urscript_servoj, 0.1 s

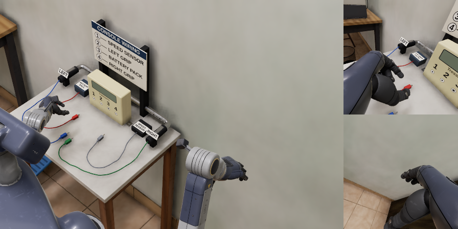R joints 39 73 -30 96 45 -115 19, 521 -281 425, 0 0 -100, 100 0 0, 96, tips 15 -12 123, 21 106 124, 4 106 125, -13 107 122, -28 104 102. L joints 87 14 -54 92 4 -41 64, 498 516 130, 72 -8 -69, -19 -98 -8, 14, tips 15 -26 125, 15 -67 125, 6 -44 74, -10 -40 66, -22 -39 60. Torso joints 617. Base. Camera -235 -809 1662, 49 48 -73, 73 -68 4
servoj([0.6779, 1.2698, -0.5167, 1.6815, 0.7826, -2.0139, 0.3251]) # right
rq_move(0) # right
set_thumb([0.015, -0.012, 0.123]) # right
set_index([0.021, 0.106, 0.124]) # right
set_middle([0.004, 0.106, 0.125]) # right
set_ring([-0.013, 0.107, 0.122]) # right
set_little([-0.028, 0.104, 0.102]) # right
servoj([1.5156, 0.2426, -0.9352, 1.6021, 0.0679, -0.7075, 1.1241]) # left
rq_move(218) # left
set_thumb([0.015, -0.026, 0.125]) # left
set_index([0.015, -0.067, 0.125]) # left
set_middle([0.006, -0.044, 0.074]) # left
set_ring([-0.010, -0.040, 0.066]) # left
set_little([-0.022, -0.039, 0.060]) # left
set_torso([0.617])
set_base([0.000, 0.000, 0.0000])

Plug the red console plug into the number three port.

servoj([1.4003, 0.2183, -0.8504, 1.4817, -0.1327, -0.5969, 1.4103]) # left
set_middle([0.006, -0.043, 0.074]) # left
set_little([-0.021, -0.039, 0.060]) # left
